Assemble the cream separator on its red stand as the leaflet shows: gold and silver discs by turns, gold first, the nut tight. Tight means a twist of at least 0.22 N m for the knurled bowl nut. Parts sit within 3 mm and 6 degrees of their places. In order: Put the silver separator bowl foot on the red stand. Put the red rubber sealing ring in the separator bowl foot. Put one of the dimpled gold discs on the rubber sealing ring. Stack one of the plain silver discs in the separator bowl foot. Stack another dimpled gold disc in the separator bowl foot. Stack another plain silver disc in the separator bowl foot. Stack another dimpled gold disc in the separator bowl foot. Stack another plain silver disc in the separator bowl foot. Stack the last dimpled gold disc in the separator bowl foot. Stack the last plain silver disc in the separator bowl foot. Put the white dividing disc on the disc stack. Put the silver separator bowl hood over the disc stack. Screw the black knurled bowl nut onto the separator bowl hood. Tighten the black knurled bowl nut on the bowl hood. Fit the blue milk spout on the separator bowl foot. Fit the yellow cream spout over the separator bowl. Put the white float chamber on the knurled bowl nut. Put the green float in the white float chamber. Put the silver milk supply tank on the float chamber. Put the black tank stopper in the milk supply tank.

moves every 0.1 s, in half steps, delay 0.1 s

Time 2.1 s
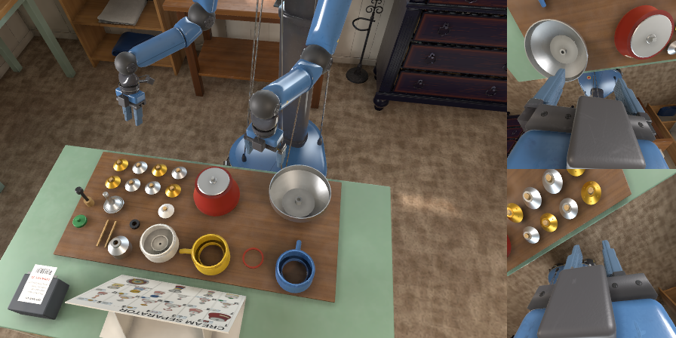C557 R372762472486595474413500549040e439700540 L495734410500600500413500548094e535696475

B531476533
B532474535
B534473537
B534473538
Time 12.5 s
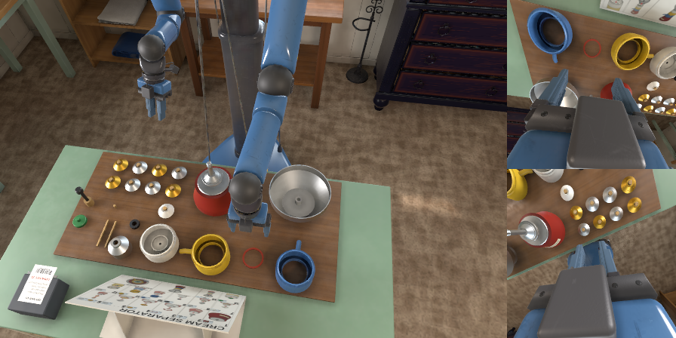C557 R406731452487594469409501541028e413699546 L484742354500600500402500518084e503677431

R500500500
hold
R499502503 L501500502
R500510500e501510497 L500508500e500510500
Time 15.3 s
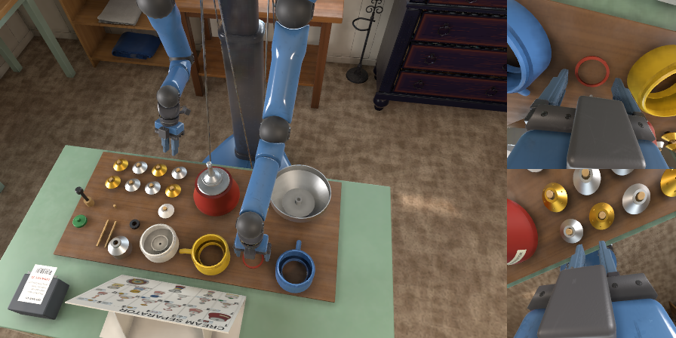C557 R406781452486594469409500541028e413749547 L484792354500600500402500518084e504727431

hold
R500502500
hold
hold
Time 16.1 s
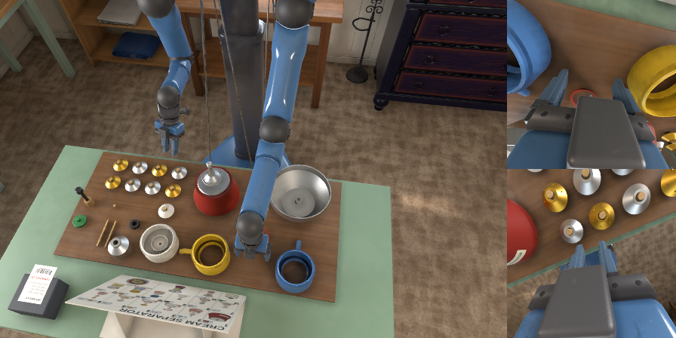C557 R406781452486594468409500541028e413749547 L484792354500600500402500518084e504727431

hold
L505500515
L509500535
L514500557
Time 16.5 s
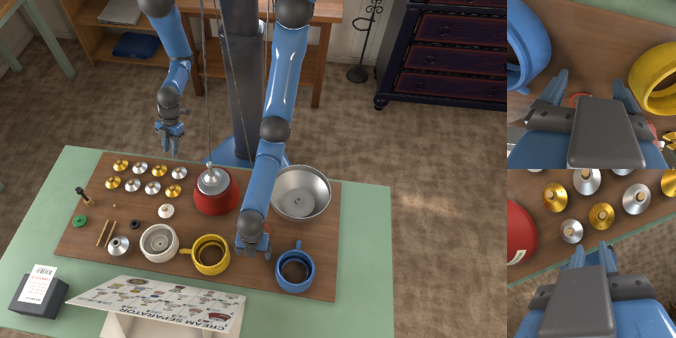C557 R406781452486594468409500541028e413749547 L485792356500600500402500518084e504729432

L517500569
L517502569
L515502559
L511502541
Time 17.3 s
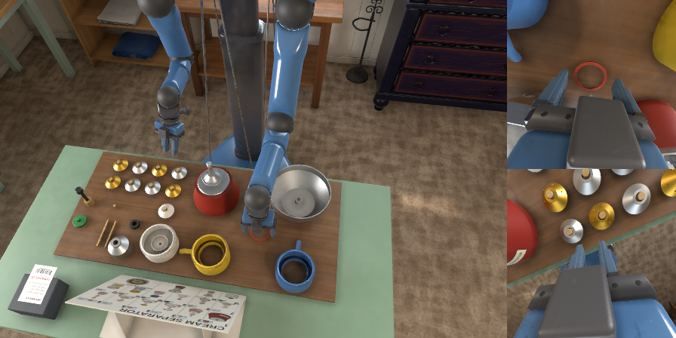C557 R406781452486594468409500541028e413749547 L489793375500600500402500518084e509744452

hold
L502500510
L505500517
L505500511
hold
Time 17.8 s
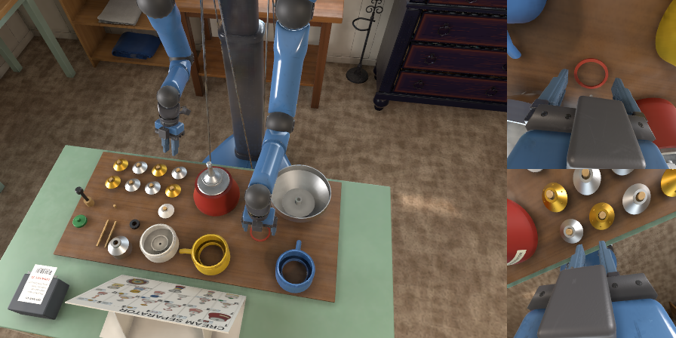C557 R406781452486594468409500541028e413749547 L490793377500600500402500518084e509745454

L500500500
hold
L500502500
L500514500
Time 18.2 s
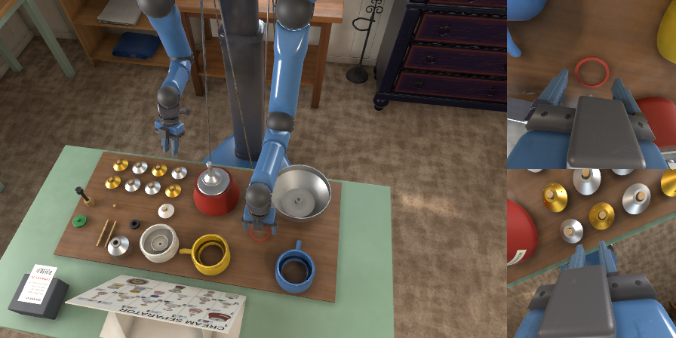C557 R406781452486594468409500541028e413749547 L490793377500600500402500518084e509745454

L498528501
L498528501
L499520498
L500510500
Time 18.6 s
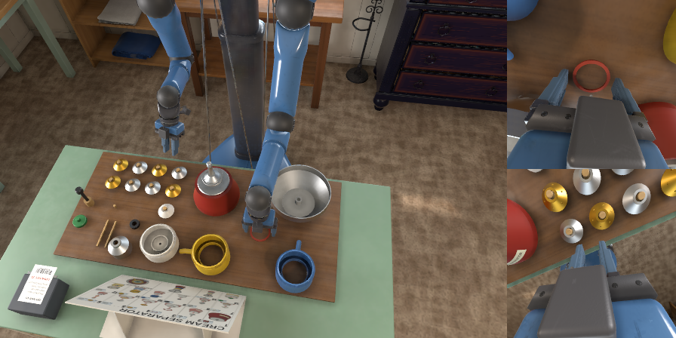C557 R406781452486594468409500541028e413749547 L490797377500600500402500518084e509745454

hold
hold
hold
L500500500500498500460
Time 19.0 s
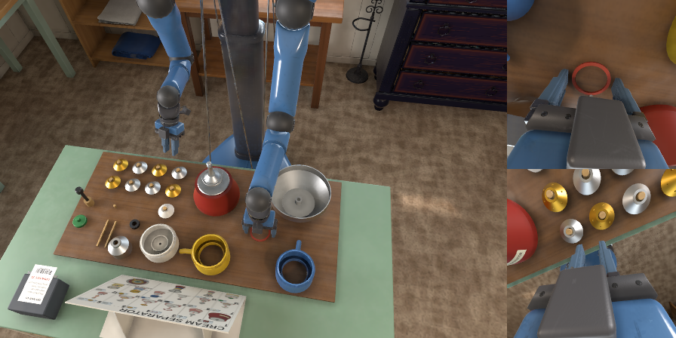C557 R406781452486594468409500541028e413749547 L490799377500600500402500518084e509745454

L500500500500498500460
L500498500500500500460
L500498500500500500460
L500500500500500500490
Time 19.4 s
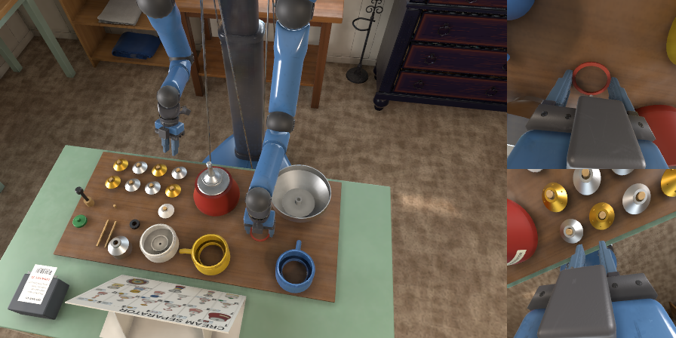C557 R406781452486594468409500541028e413749547 L490799377500600500401500517069e509745454

L500500500500500500490
L500500500500500500490
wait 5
R500496500 L500496500
R500490500e501490497 L500488500e501490502
R500478500e502478499 L500478500e501478502
R500468500e500466500 L500470500e501466502
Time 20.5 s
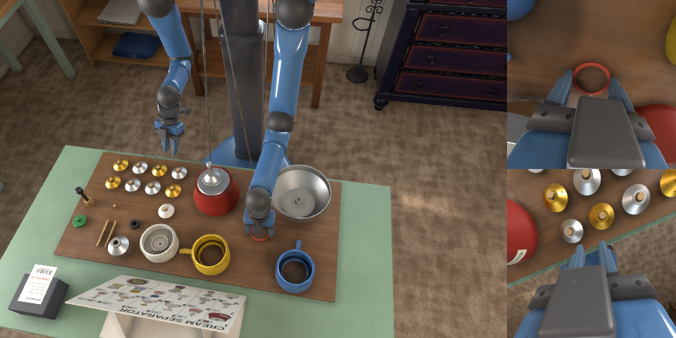C557 R406780452486594469409500541028e413748547 L490797377500600500401500517069e509744454

R501460502e500462500 L500460500e500462500
R501452502e500462496 L500450500e500462500
R500452500e500464496 L500452500e500462500
R500458500e501462497 L500458500e500462500
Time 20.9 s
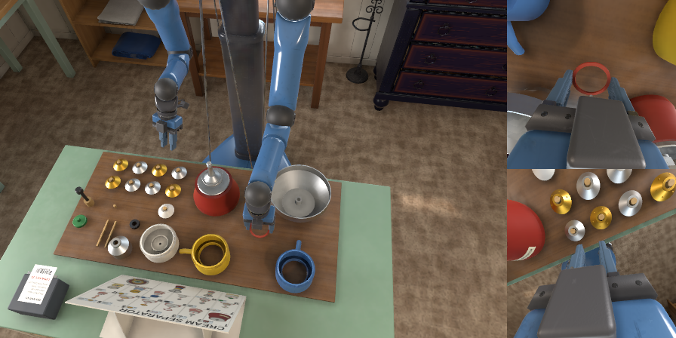C557 R406771452486594468409500541028e413740546 L490788377500600500401500517069e509736454

R500462500e502462499 L500462500e501462502
R500464500e502462499 L500464500e501462502
R500462500e502462499 L501462502e501462502
R500464500e500460500 L501462502e501462502
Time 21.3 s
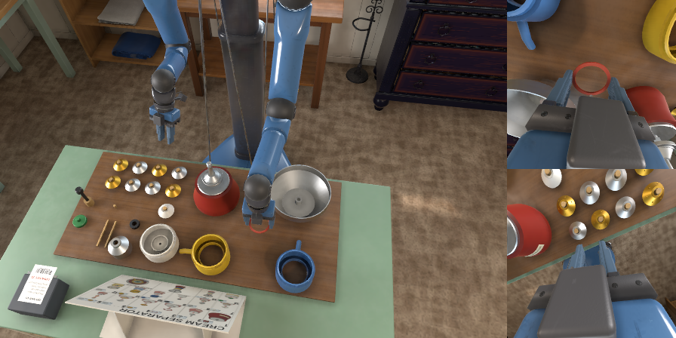C557 R406762452486594468409500541028e413732546 L490780377500600500401500517069e509728454

R500462500e500460500 L500460500e500460500
R501458502e502460499 L500458500e500460500
R500460500e502460499 L500460500e500460500
R500462500e502460499 L500462500e501460502
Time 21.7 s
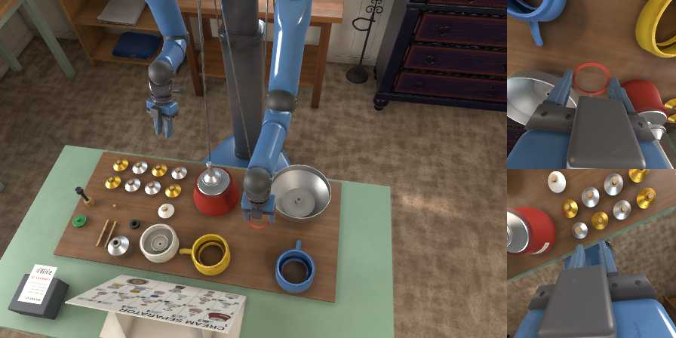C557 R406753452486594468409500541028e413723546 L490771377500600500401500517069e509719454

R500460500e502460499 L500462500e500460500
R500460500e500460500 L500460500e501460502
R500460500e500460500 L500458500e501460502
R501460502e500460500 L500460500e501460502
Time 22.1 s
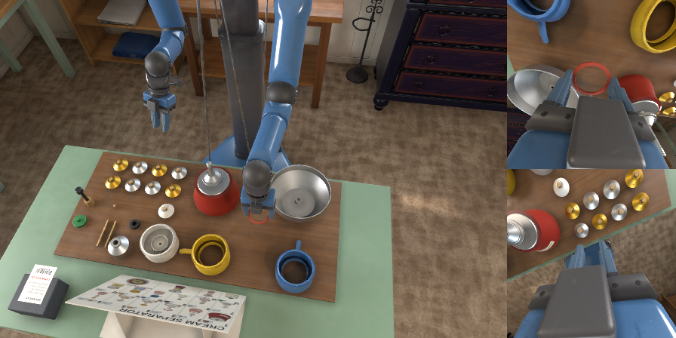C557 R406744452486594468409500541028e413714546 L490762377500600500401500517069e509710454

R501460502e500460500 L500460500e501460502
R498462501e502460499 L500462500e501462502
R500464500e502460499 L500464500e501462502
R500470500e501460502 L500470500e501462502
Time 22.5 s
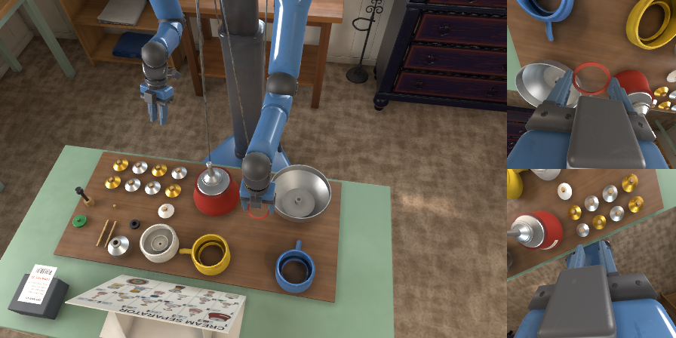C557 R406735452486594468409500541028e413705546 L490753377500600500401500517069e509701454

R500480500e501468502 L500480500e501470502
Re501484502 Le501486502
L501498502
hold
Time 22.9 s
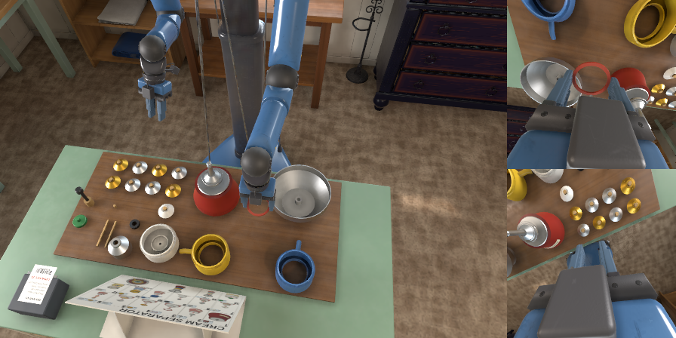C557 R406731452486594468409500541028e413699547 L490749377500600500401500517069e509695454

hold
hold
L482490514
L464482533
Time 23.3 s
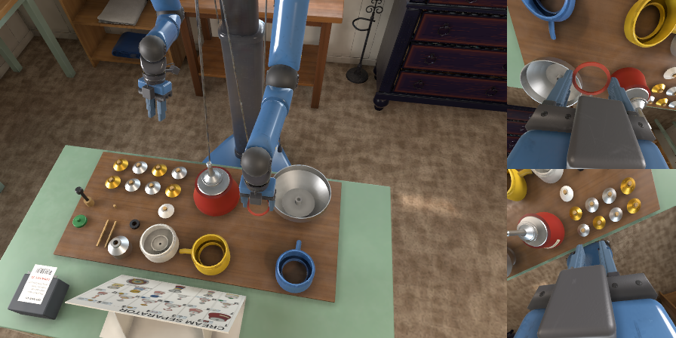C557 R406731452486594468409500541028e413699547 L489748377500600500401500517069e509695454

L445474550
L432470565
L426470570500502500500
L423474573
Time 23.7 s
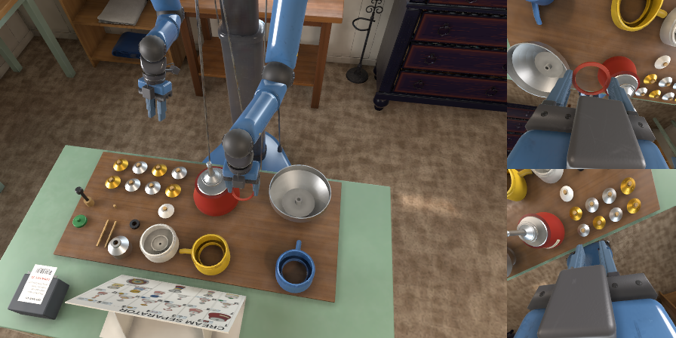C557 R406731452486594468409500541028e413699547 L474742391500600499402500517069e506698463

L422484571
L424494570
L428504569
L433512562
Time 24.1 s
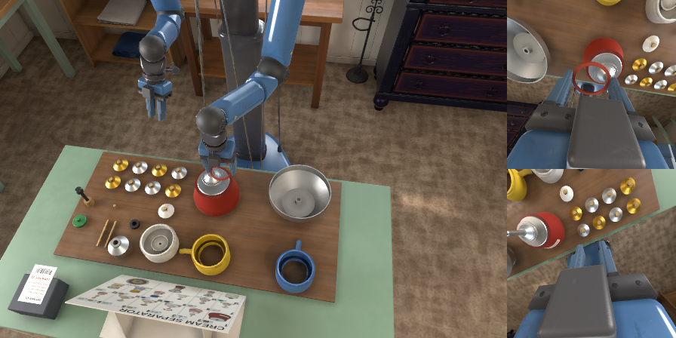C557 R406731452486594468409500541028e413699547 L459740405501600499402501518069e503700469

L453512542
L474510525
L490506511
hold
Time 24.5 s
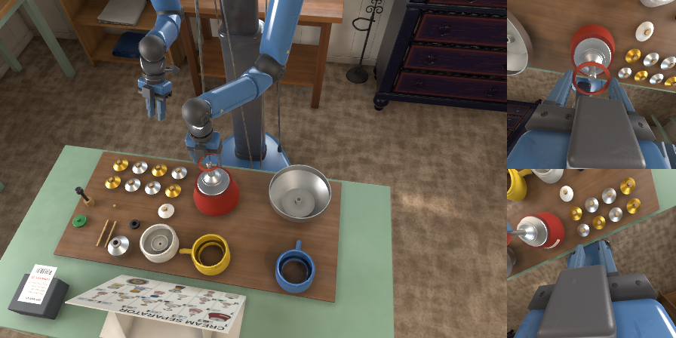C557 R406731452486594468409500541028e413699547 L450742413500600500402500518069e501700473

hold
hold
hold
L498516501
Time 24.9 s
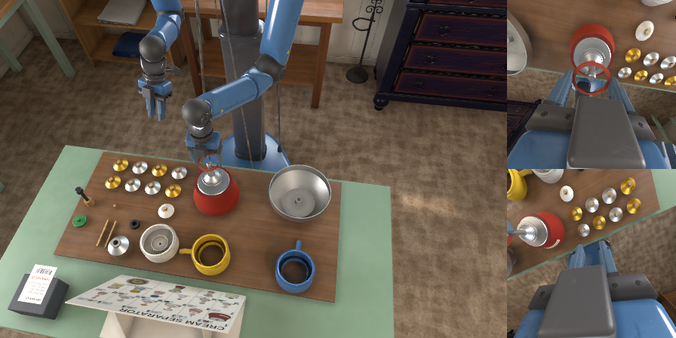C557 R406731452486594468409500541028e413699547 L450743413500600500402500518069e501701473

L498538501
L500558500
L500570500
L500566500
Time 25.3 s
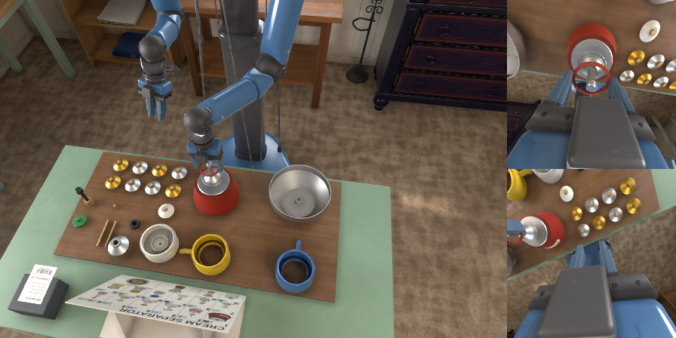C557 R406731452486594468409500541028e413699547 L450753414500600500402500518069e502701474

L500554500
L500538500
L500522500
L500510500
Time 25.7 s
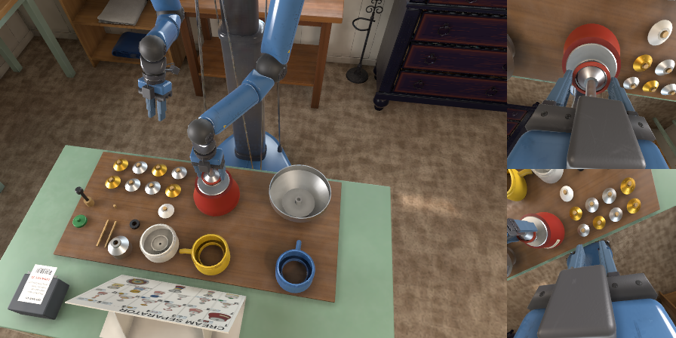C557 R406731452486594468409500541028e413699547 L450764413500600500402500518069e502701474

hold
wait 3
R500498500500500500540 L501498502500500500514
R500498500500500500540
R500500500500500500540 L500500500
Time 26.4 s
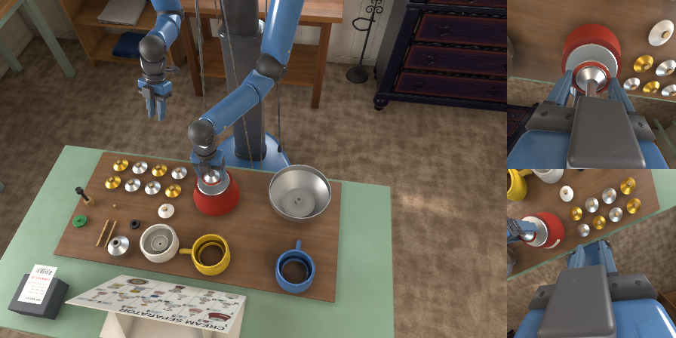C557 R406731452486594468409500541028e413699547 L450764414500600500402500518069e502701474

R500500500500500500540
R500500500500500500540
R500500500500500500531
hold
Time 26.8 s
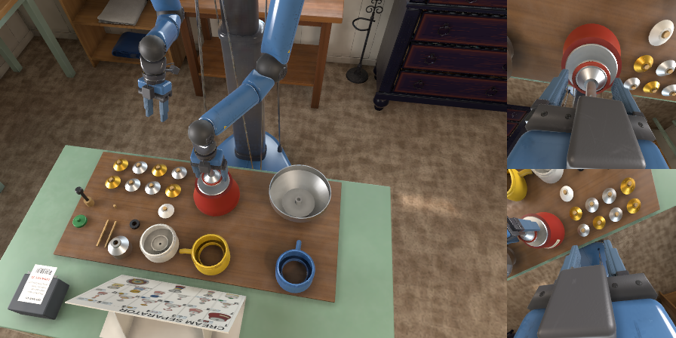C557 R406731452486594468409500541054e413699547 L450764414500600500402500518083e502701474

hold
R500502500502500499500 L500496500
R502518490504498498500 L500474500
R502538475507494497500 L500450500
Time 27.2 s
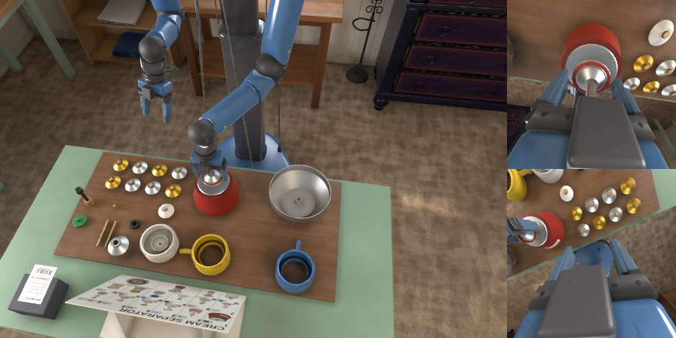C557 R406731452486594469409500541070e413699546 L450764414500600500402500518083e502701474

R505562461511492495500 L502424499
R505580452513490494500 L507406497
R505586447513488494500 L527406486500498500500
R505586447515488494500 L549418477500496500500
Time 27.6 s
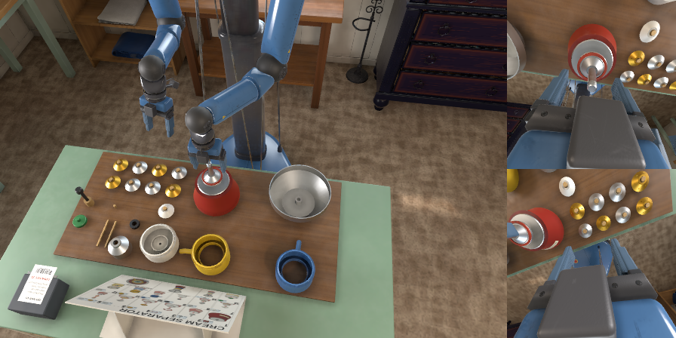C557 R407745444491597476407500536070e414702537 L451748413500600499402500518083e502701474

R505584447515488495500 L573450468502494499500
R507584447515488495500 L592482460502492499500
R507584447515490495500 L600496454502492499500
R505584447514490496500 L600500454499492498500
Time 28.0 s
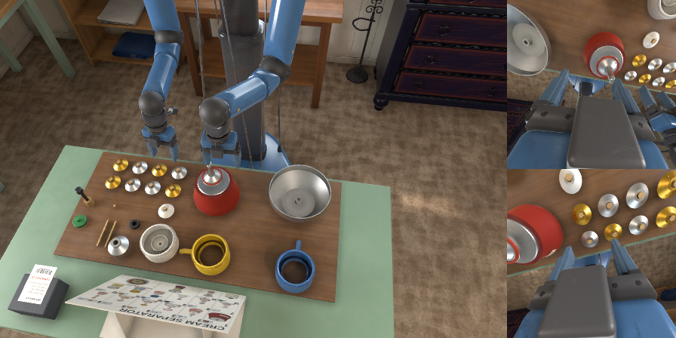C557 R408764432496599487404500527070e414705519 L466736407499600500401499513083e506701472

R503580453514488496500 L598500455499490498500
R503572457514490496500 L599500457499490498500
R502550471508494499500 L599500457499492498500
R502528484504496500500 L599500457500492500500
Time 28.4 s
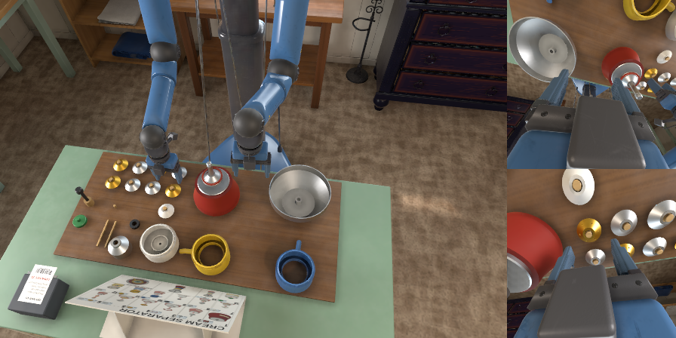C557 R409782421500600498402500519070e413704499 L488736396500600500400500506083e511701469

R502510495502498499500 L599498457500492500500
L598494455499492498500
L598490455499492498500
L596486456499492498500
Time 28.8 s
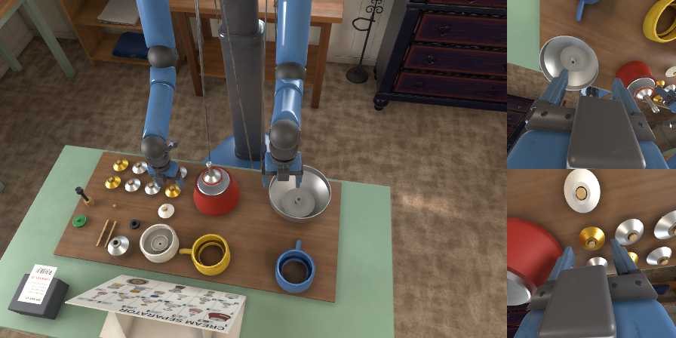C557 R409786418500600501402500518070e413703494 L510736387499600500400499500083e517699463

L593484457499492498500
L583482461499492498500
R500500500 L560486472
L535492485500498500500
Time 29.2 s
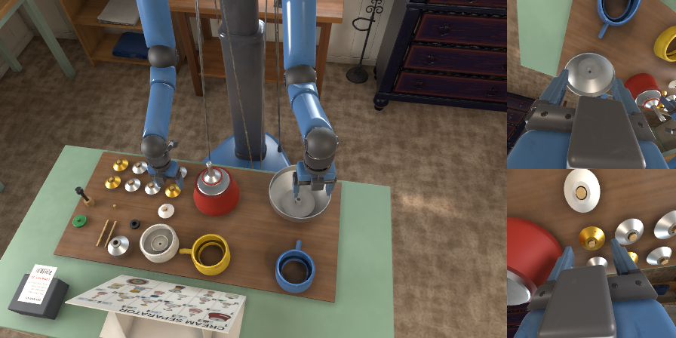C557 R409786418500600500402500518070e413703494 L530733377500600500400500494083e523695454

L515494494
hold
hold
hold
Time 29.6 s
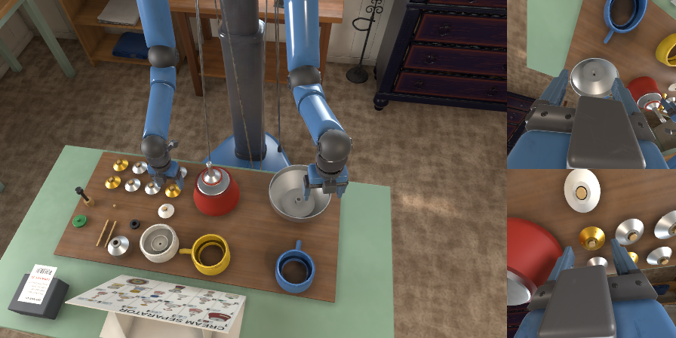C557 R409786418500600500402500518070e413703494 L535731375499600500400499493083e525694451

R500514500
R497528499
R498534501
R500536500
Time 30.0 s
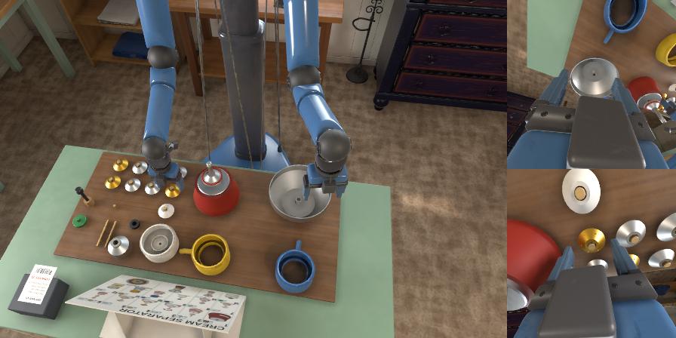C557 R409789418500600500402500518070e412703493 L535731375500600500400500493083e525694452

R500528500
R500514500
R501506502 L501500502
hold
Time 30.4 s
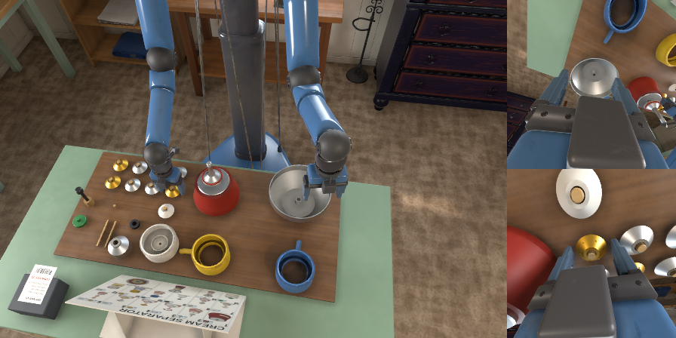C557 R409795418500600501402500518070e412702490 L535731375500600500400500493083e525694452

hold
hold
R500500500500500500460
R500500500500500500460
R500498500500500500460
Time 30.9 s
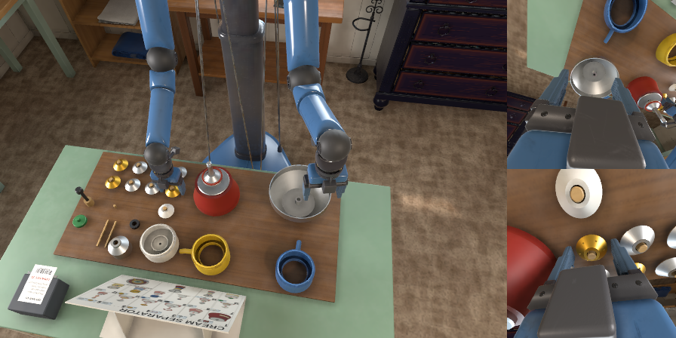C557 R409796418500600500402500518070e412702490 L535731375500600500400500493083e525694452

R500498500500500500460
R500500500500500500490
R500500500500500500490
R498488501500500500490
R498468501
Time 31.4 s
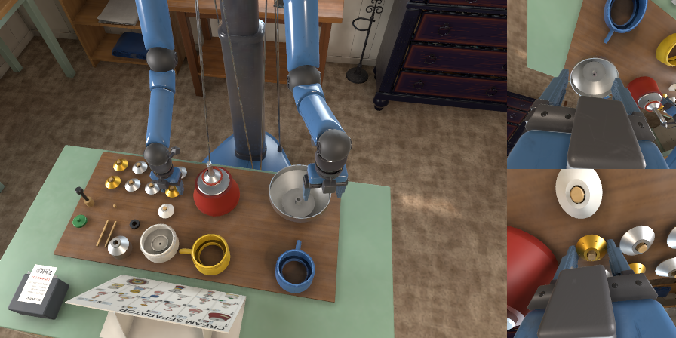C557 R409795418500600501402500518057e412702490 L535731375500600500400500493083e525694452

R501444502
R501420502
R503406501
R506402499
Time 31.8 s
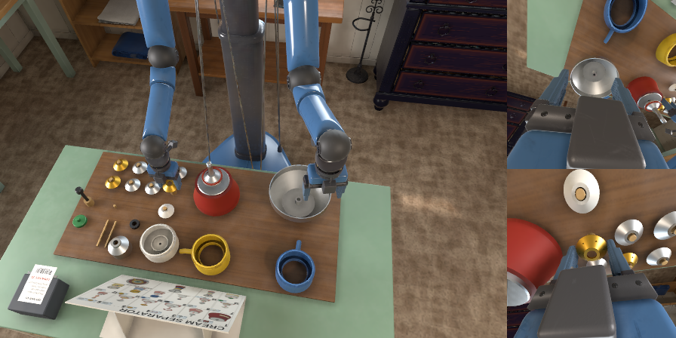C557 R409784418500600500402500518057e413703495 L535732375500600500400500493083e525694452

R517404499
R531410497
R544414496
R554416494
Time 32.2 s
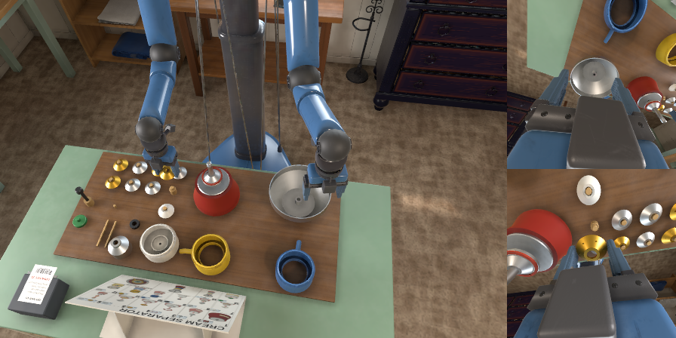C557 R413763418500600500402500518057e413704498 L535731375500600500400500493083e525694452

R560420493
R566426491
R574438489
R584454487
